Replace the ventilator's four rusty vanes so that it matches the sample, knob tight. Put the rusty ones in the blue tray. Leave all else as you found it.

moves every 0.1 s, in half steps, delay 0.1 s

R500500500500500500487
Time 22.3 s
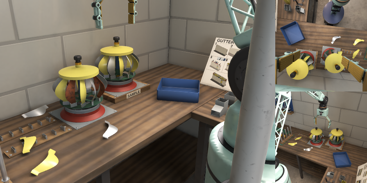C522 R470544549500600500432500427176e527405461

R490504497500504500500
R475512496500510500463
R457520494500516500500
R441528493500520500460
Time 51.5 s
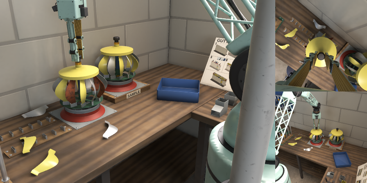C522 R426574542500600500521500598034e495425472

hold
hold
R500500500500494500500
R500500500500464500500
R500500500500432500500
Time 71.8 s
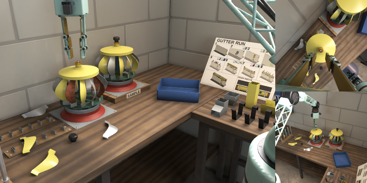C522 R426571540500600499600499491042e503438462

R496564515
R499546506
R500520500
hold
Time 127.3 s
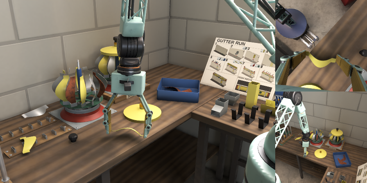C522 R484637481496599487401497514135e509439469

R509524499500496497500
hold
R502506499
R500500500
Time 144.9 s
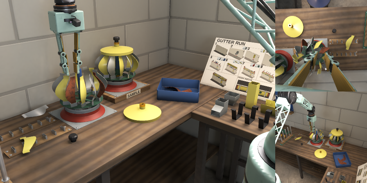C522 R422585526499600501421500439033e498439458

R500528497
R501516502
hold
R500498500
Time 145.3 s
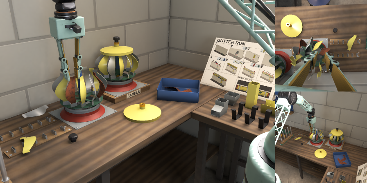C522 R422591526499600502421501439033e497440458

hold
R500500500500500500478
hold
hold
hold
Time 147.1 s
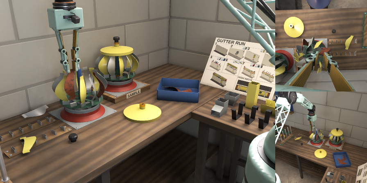C522 R422579526500600500421500439022e499439458

R501390502
R512400506500498500500
R526410516501496502500
R553434531503490508500
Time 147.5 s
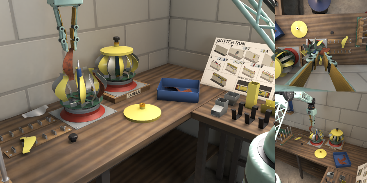C522 R423557527499600501421500438022e505430453

R579462547506486513500
R595484555507484517500
R599492558510484518500
R597500559511484516500
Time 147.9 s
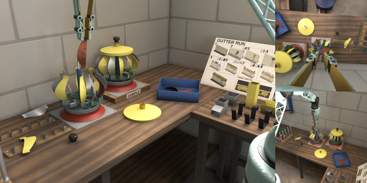C522 R439549537488599505428495431022e520420452

R599506558513484515500
R596514557510486515500
R595522555510486515500
R593534557510486515500
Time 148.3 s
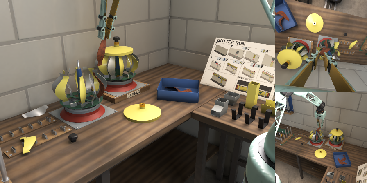C522 R460551549475596511437493423022e536413453

R592540555512484514500
R590548552511486512500
R589552550509486513500
R587552551509486513500
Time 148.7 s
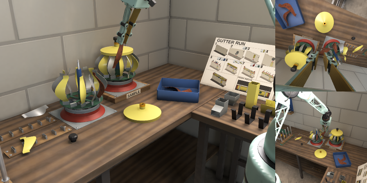C522 R479560559464592514447492416022e549413460

R587552551510486515500
R587554551510486515500
R587554551512486514500
R587552551509486513500
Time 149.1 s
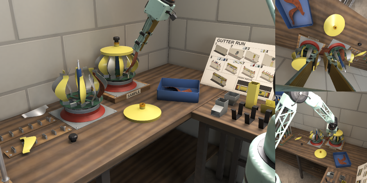C522 R497571570452586516457493410022e560417471

R587554551509486513500
R588554553510486515500
R587554551510486515500
R584556551510488515500
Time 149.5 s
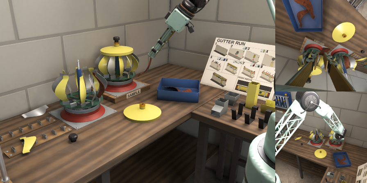C522 R516583581442580516468495405022e573427486

R579562547510488515500
R570572541511490512500
R562580532509492509500
R555584523506496505500
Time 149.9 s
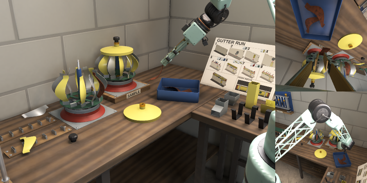C522 R532596590433573515477498403022e587441501

R556582510503498505500
R562570498
R566560490502500499500
R564554487
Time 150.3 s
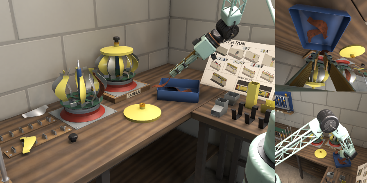C522 R544612591430569515479500402022e597455511

R557554487
R544554489
R534552493
R525548494
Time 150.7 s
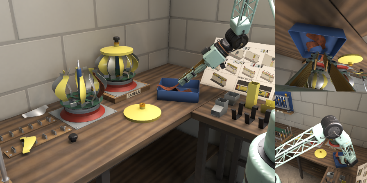C522 R555623589430570515479500402022e606462515

R519542496
R515536497
R512532496
R506518498
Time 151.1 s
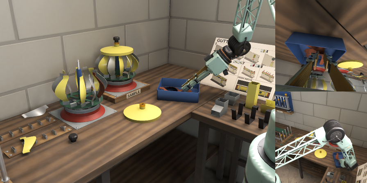C522 R559632588431571514480500402022e609468518

R503506500500500500511
hold
R500500500
hold
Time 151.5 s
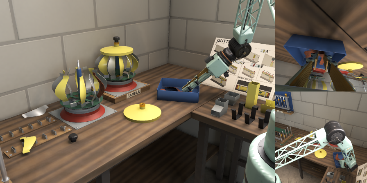C522 R560634588430570515480500402022e610470519

hold
hold
hold
hold
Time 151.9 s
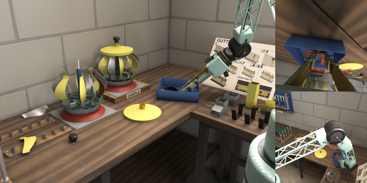C522 R559633588431571514480500402034e610470519

hold
hold
hold
R510486498
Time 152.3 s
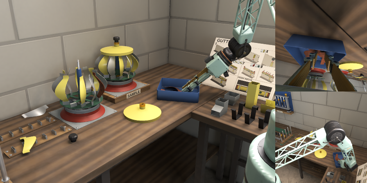C522 R559633588431571514480500402034e610470519

R515470494497502500503
R482456488484504499500
R435454484472506498505
R404454482465508495500
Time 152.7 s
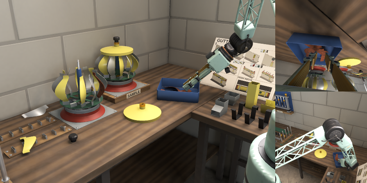C522 R558627586431571511477493403039e610466517

R400452482465510495500
R399452481464510494500
R399458481464510494505
R399456481464510491500
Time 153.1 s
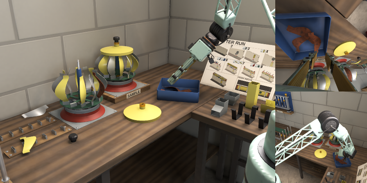C522 R537617583435576498469470410042e594459514

R399458481466510490503
R397456479469512487500
R399456478471514486500
R399456478474514484500
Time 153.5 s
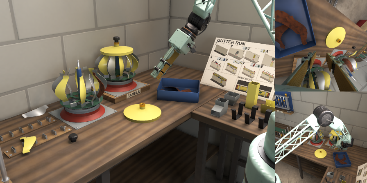C522 R516608578441579485458454422047e577456511

R401458477476514483505
R400456475477516482500
R400456475479516481500
R400458475478516479503
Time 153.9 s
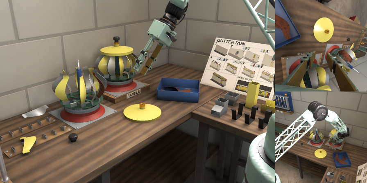C522 R495599574450584477443448436052e560452506

R400458475479516478505
R401458474482518478500
R400456472485518479503
R401460470489520478500
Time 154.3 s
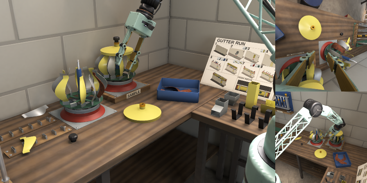C522 R474590569462587470428452451060e544452501

R401460470494522477503
R399458468496524476500
R401458470497524475503
R399460468497524475500
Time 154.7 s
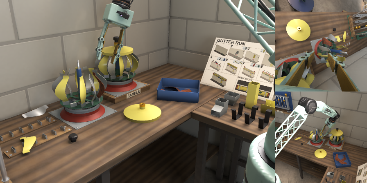C522 R453581562473592471413464466066e529452494

R399460464498524477500
R399462464499526478500
R398466462502528479505
R398472459506528481500
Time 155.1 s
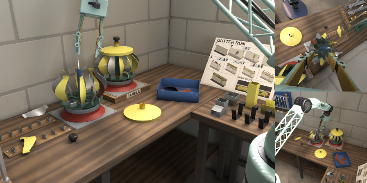C522 R432572555485595474403481483069e513455487

R400480458509530481500
R401496460510530483500
R402516461511532485503
R404536460514532488500
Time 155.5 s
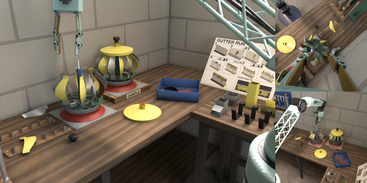C522 R411569547495598482400495504073e497460479

R405548459518532490500
R409560461517532493500
R413566463517530493500
R422576469515528494500
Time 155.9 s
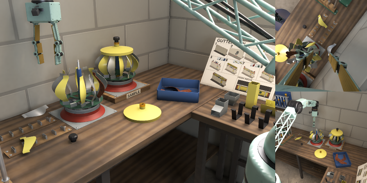C522 R392579539501600493404503527074e482469471

R433586471515526497500
R446596479513522501500
R457602484511516502500
R469610495508512501500
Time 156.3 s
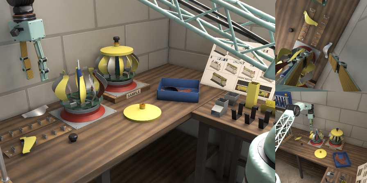C522 R379597533504600502410503544074e469482465

R481614501507510503500
R495614513505506504500
R505608521
R509586523
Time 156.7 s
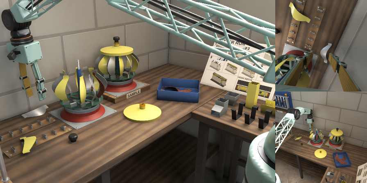C522 R375619534505600506413501550074e463495465

R510558518
R507526510501500502500
hold
hold
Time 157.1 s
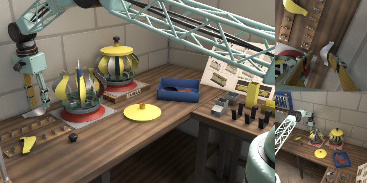C522 R377630537504600506413501550074e462502468

hold
R501514502
R501530502
R502540503
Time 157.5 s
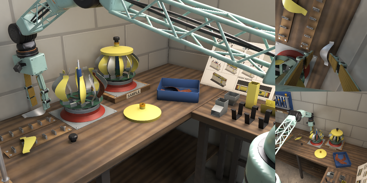C522 R377631537504600506413500550074e462502468

R501538502
R501532502
R501526502
R501512502
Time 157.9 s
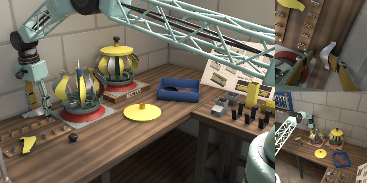C522 R377639537504600506413501550074e461507469

R500502500
R500502500501500502460
R500500500501500502460
R500502500500500500460
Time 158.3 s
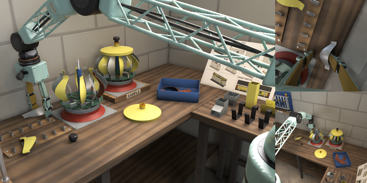C522 R377640538504600506413500550074e461507469

R500502500500500500460
R500502500500500500460
R500502500500500500460
R498504501500500500490
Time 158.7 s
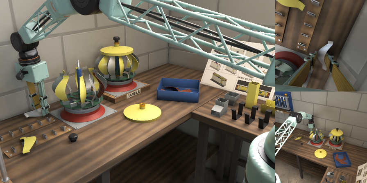C522 R377639538504600506413500550027e461507469

R500504500500500500482
hold
hold
hold
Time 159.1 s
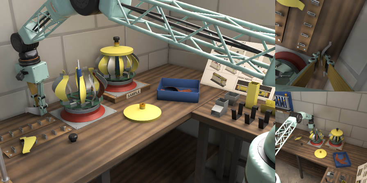C522 R377640538504600506413500550004e461507469

hold
hold
hold
R498484501
R499468496500498500500
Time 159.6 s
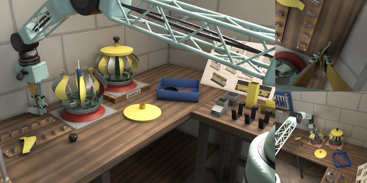C522 R377640538504600506413500550003e461507469

R509458474500490500500
R516466450499478498500
R522472431498468497500
R527476420497464495500
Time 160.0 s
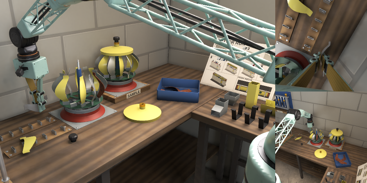C522 R379632531502600507408499540003e463496466

R529482416497464495500
R529484416497462495500
R530488420495462493500
R532490424495462493500
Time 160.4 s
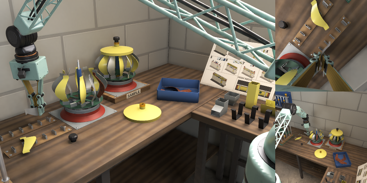C522 R385629514502600508401501513003e465479456

R533494425495462493500
R535496429497462495500
R539498434497464495500
R541500437495464493500
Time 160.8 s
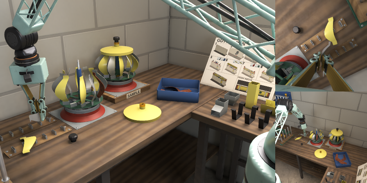C522 R392628498502600508401504486003e467467448

R544500440495462493500
R546498443495462493500
R548498449497464495500
R550498453497464495500
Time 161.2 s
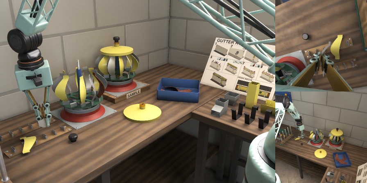C522 R401627486503600507409506459003e469458442

R555500457497462495500
R558498461497462495500
R562498466497462495500
R564498470498464494500
